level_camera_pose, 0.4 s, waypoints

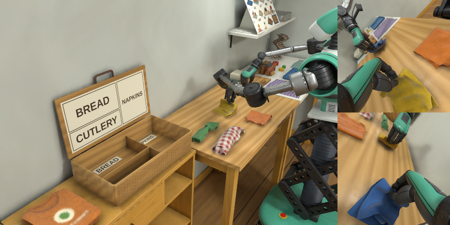R 528 858 1999, 1 100 2, -88 2 -47, 0, tips 14 39 124, 19 54 126, 2 49 126, -12 47 122, -28 48 109. L 373 859 1768, -2 100 -2, -76 -3 -65, 0, tips 14 -39 124, 19 -54 126, 4 -54 126, -13 -47 121, -28 -49 109. Base. Camera 1712, 0 46 89, 100 0 0
R632714750501600502412502453000t500500500i500500500m500500500r500500500l500500500 L593715692498600498424497435000t500500500i500500500m500500500r500500500l500500500 B500500500

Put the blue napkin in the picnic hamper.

R636684752499600501410499456000t505530486i501482492m503490494 L588684687500600500427500431000t505471486i501516493m500509495
